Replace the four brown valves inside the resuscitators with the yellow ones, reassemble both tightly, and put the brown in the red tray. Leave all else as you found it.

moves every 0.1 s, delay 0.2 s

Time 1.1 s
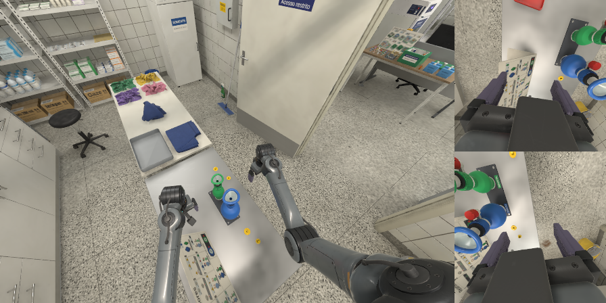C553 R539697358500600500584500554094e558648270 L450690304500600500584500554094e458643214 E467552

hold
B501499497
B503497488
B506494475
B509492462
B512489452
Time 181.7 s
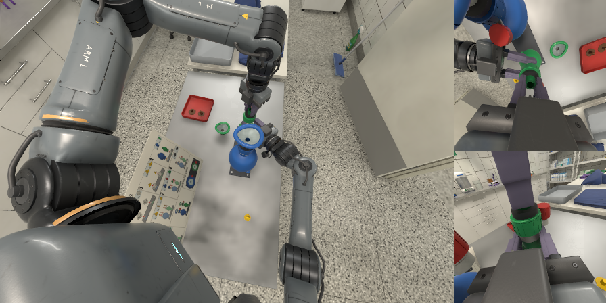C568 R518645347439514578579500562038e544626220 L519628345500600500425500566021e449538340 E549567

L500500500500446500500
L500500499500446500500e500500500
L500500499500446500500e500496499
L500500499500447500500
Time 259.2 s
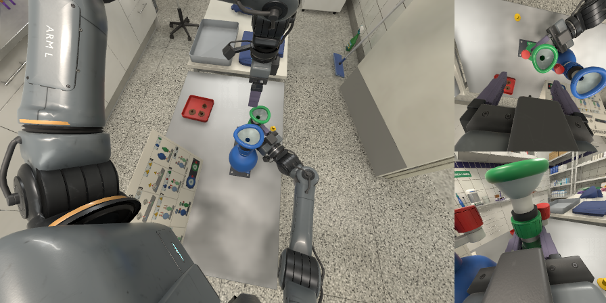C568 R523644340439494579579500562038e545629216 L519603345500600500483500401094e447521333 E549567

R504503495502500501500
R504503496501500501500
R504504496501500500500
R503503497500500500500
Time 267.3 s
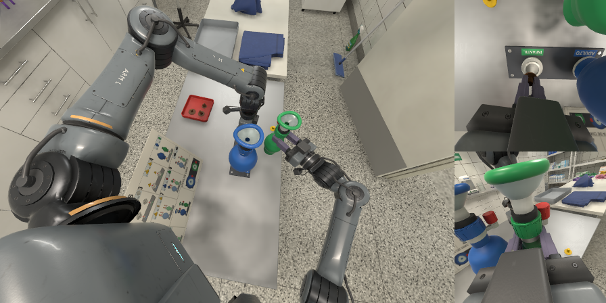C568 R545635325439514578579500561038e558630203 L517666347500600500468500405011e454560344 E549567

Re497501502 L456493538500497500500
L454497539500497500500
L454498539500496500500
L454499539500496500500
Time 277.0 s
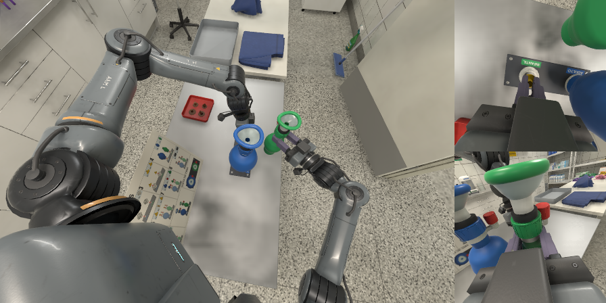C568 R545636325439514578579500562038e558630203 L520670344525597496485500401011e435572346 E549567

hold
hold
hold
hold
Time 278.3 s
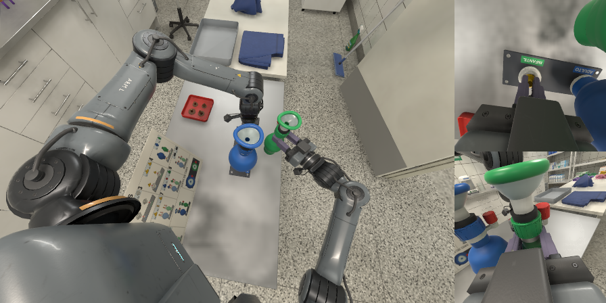C568 R545635325439514578579500561038e558630203 L521674344505600499485500401011e452572344 E549567

L501501500499500493500
L498501500498500487500
L496501501498500486500
L497502501498500488500
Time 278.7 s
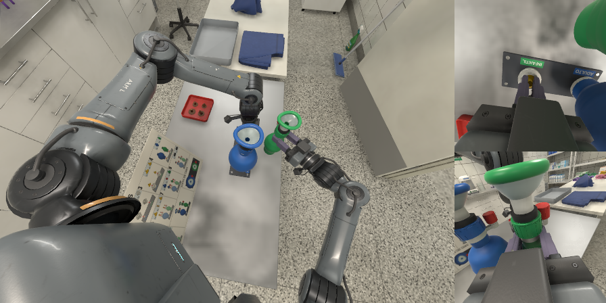C568 R545635325439514578579500561038e558630203 L522674344509600498485500401011e449572344 E549567

L500502500
L501502500
L501502500500500499500
hold
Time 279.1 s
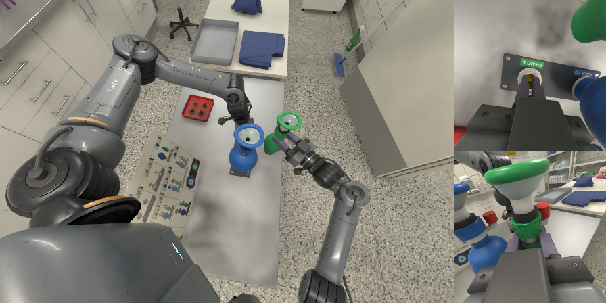C568 R545635325439514578579500561038e558630203 L521675345525597496485500401011e437574346 E549567

hold
hold
L500500500500500501527
hold
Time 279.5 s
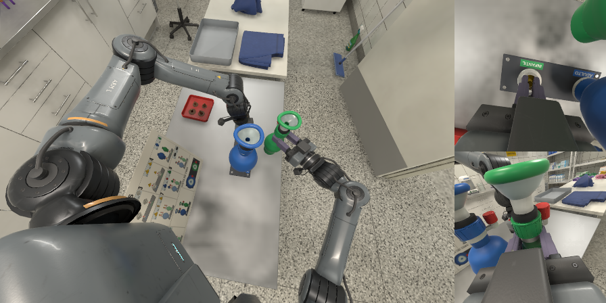C568 R545635325439514578579500561038e558630203 L521676345526596496485500401011e436575345 E549567

L500500500500500500500
hold
hold
hold
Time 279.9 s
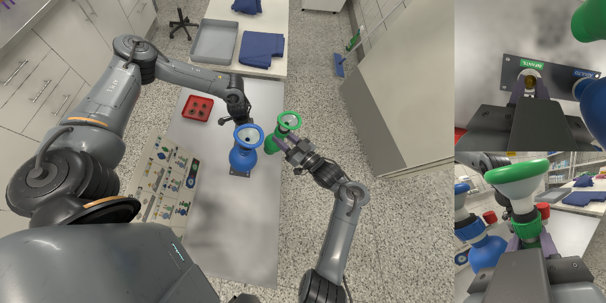C568 R545635325439514578579500561038e558630203 L521676344525597496485500401031e437575345 E549567

L500498500500500500540
L500491500500500500540
L500482501500500500540
L494476501500500500528
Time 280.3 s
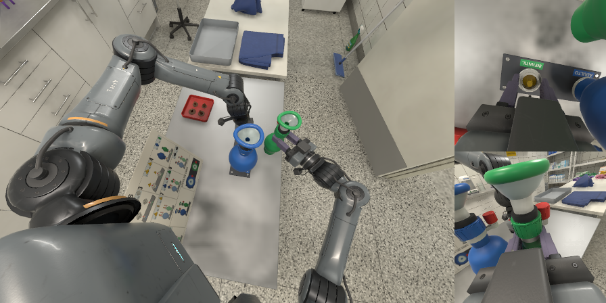C568 R545635325439514578579500561038e558630203 L520676344525597496485500401052e437575346 E549567

L486474501
L473472503
L462471504e459485497
L454472504e451486493
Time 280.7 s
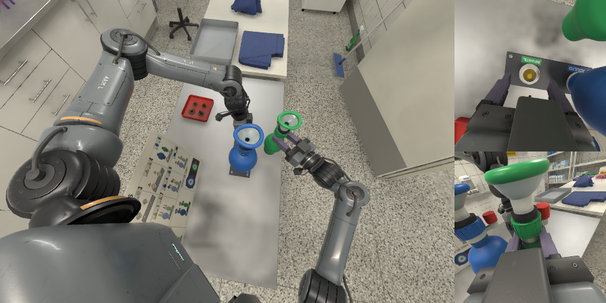C568 R545635325439514578579500561038e558630203 L517666345526597496485500401084e431571346 E549567

L455476504e452490490
L466484503
L481491501
L493496501
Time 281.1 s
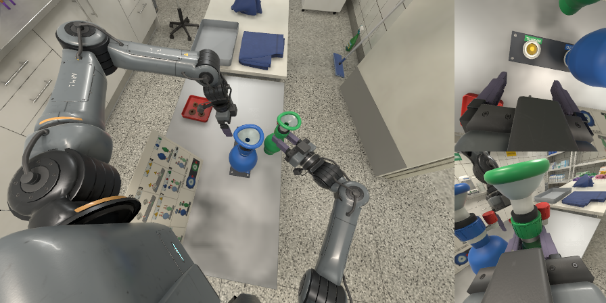C568 R545635325439514578579500561038e558630203 L499654346526597496485500401094e411565343 E549567

hold
hold
hold
hold
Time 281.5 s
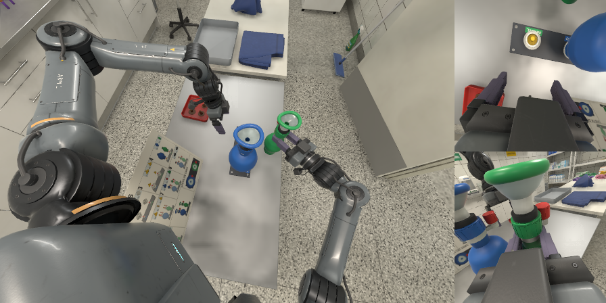C568 R545635325439514578579500561038e558630203 L494651347526597496485500401094e406565341 E549567

R491497508
R480495517
R470493525
R465493529
R464494530
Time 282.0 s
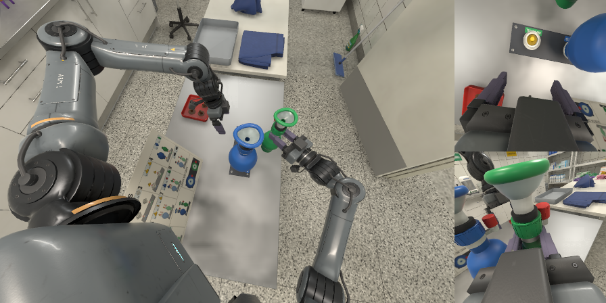C568 R541634328439514578579500562038e556630206 L494652347525597496485500401094e406565341 E549567

R465497529
R470501525
R476505519
R485511511
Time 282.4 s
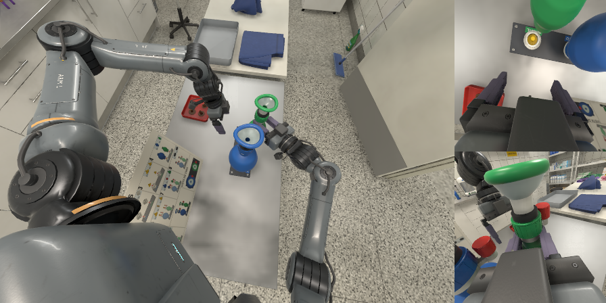C568 R523632342439513578579500562038e547627217 L494652347525597496485500401094e406565341 E549567

R494514505
R499512502
R500507501
R500503500
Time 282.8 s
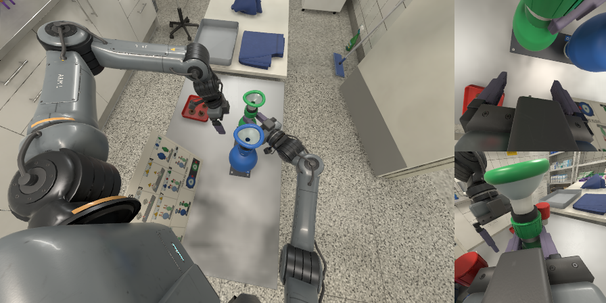C568 R518637347439514578579500561038e545626220 L494652347525597496485500401094e406565341 E549567

hold
hold
R500500500
hold
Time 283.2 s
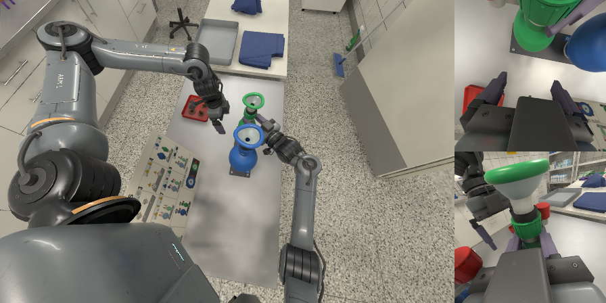C568 R518638347439514578579500561038e545626220 L494652347525597496485500401094e406565341 E549567

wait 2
R500504499500500499500
R501509499499500499500
R501511499
R501509500
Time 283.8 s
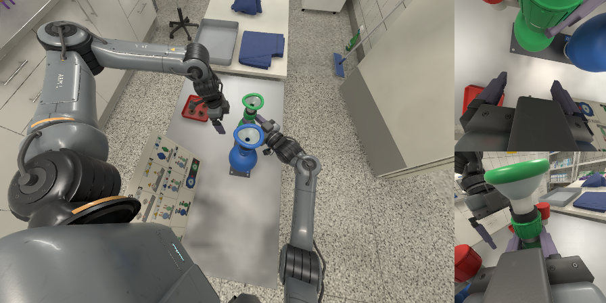C568 R518639346439514578579500562038e545626220 L494652347525597496485500401094e406565341 E549567

R500508500
R500506500
R500508500499500500500
R501509499499500499500
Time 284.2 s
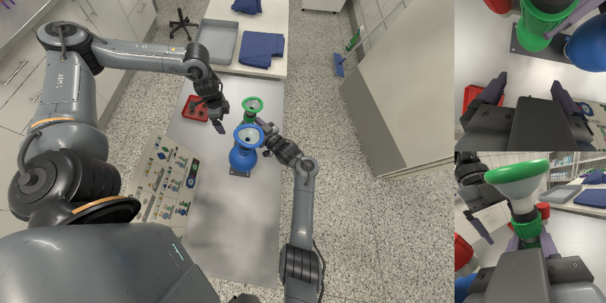C568 R518643346439515578579500562038e545626220 L494652347525597496485500401094e406565341 E549567

R501509499
R502511498498500498500
R502514497
R503516496497501497500
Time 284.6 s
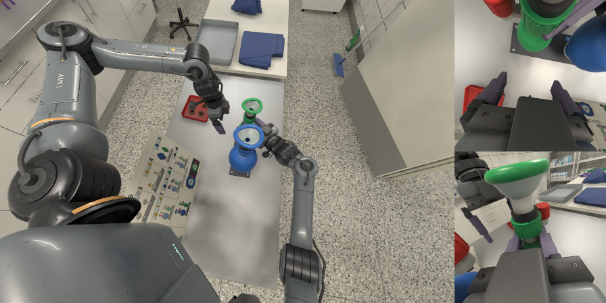C568 R518645346439515578579500562038e545626220 L494652347525597496485500401094e406565341 E549567

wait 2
R502512497497501498500
R501508498498501499500
R500504499499500499500
R500500499500500500500
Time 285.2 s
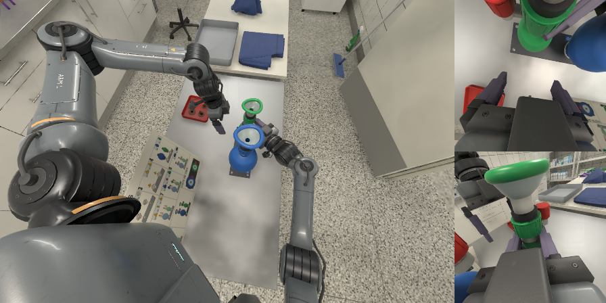C568 R518645346439515578579500562038e545626220 L494652347525597496485500401094e406565341 E549567

R500497500
R500494500
R500491501
R500492500
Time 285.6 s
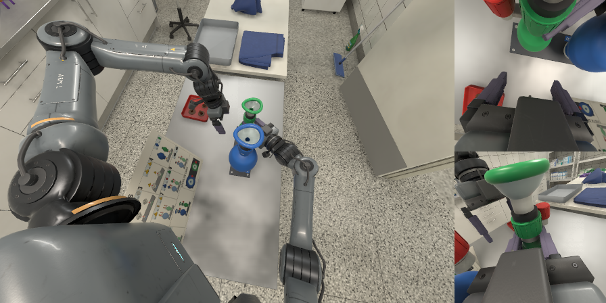C568 R518644346439515578579500562038e545626220 L494651347525597496485500401094e406565341 E549567

R500495500
hold
hold
hold
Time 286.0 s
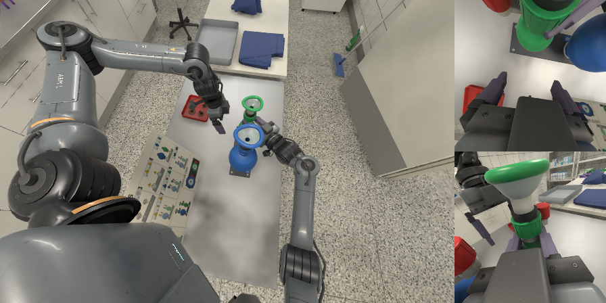C568 R518642346439515578579500562038e545626220 L494651347525597496485500401094e406565341 E549567

hold
R500503501
R500506501
R500506501
R500505500
R500504500
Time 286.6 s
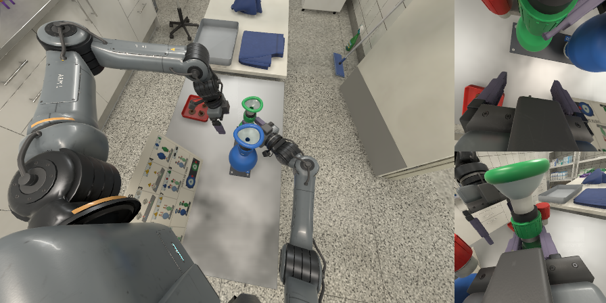C568 R518644347439515578579500562038e545626220 L494651347525597496485500401094e406565341 E549567

R500504500500500500527
hold
hold
R500502500
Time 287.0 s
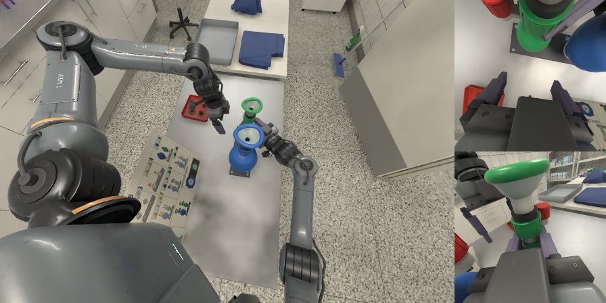C568 R518645347439515578579500562038e545626220 L494652347525597496485500401094e406565341 E549567

hold
hold
R501500499
R505500493
R511500486
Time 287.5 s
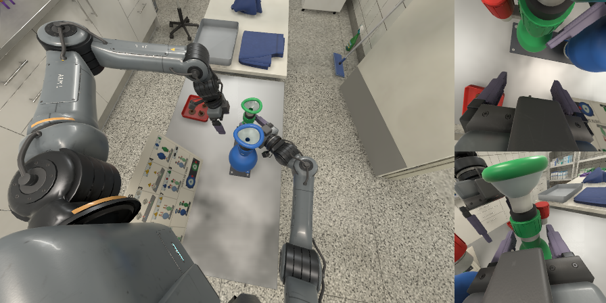C568 R518645347439515578579500562065e545626220 L494652347525597496485500401094e406565341 E549567

R517500478
R521499473
R524497469
R525494466
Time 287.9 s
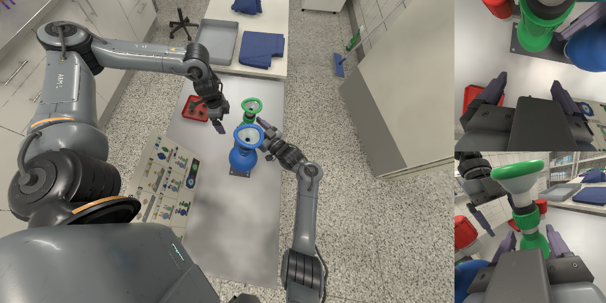C568 R524645339439515578579500561065e548630212 L494651347525597496485500401094e406565341 E549567

R526492465
R525492468e508507475
R519494476
R511496485
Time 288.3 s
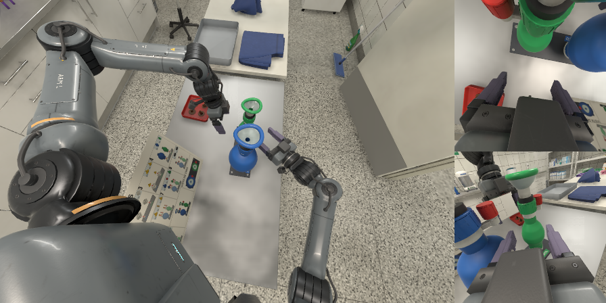C568 R533643326439515578579500561065e552634202 L494651347526597496485500401094e406565341 E549567

R505497494
hold
hold
R500500500
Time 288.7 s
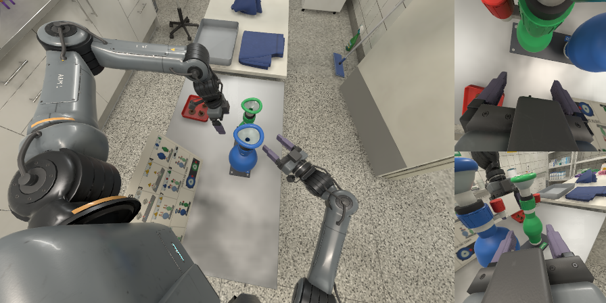C568 R539641319439515578579500562065e554635197 L494652347525597496485500401094e406565341 E549567

hold
hold
hold
hold
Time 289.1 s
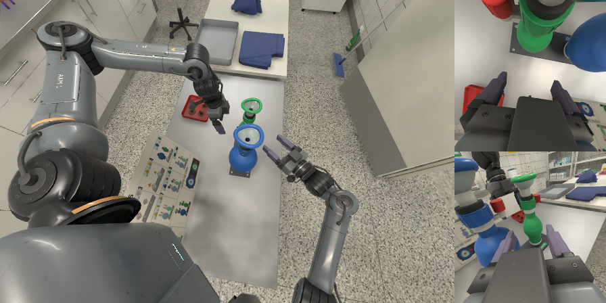C568 R540641319439515578579500562065e554635197 L494652347525597496485500401094e406565341 E549567

hold
hold
hold
hold
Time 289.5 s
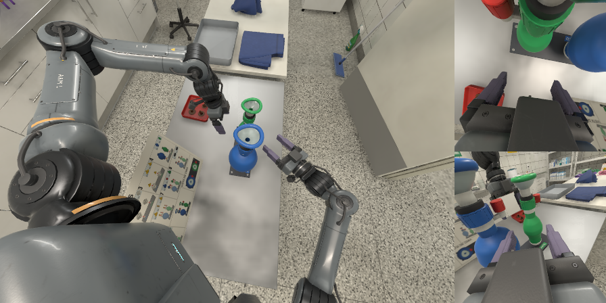C568 R540641319439515578579500562065e554635197 L494652347525597496485500401094e406565341 E549567

done
